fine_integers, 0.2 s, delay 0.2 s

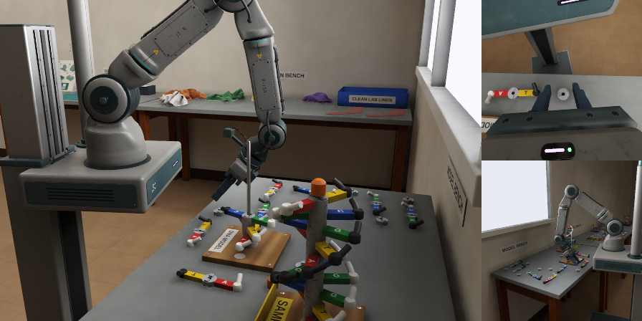R 304 80 845, -64 7 -77, 11 99 0, 43. Base. Camera 489 -999 1253, -11 95 -28, 99 11 -1
30441,8032,84474,-1361,-24396,-441,4275,0,0,0

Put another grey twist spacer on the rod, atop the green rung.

30407,8065,84053,-1364,-24417,-465,4275,0,0,-1
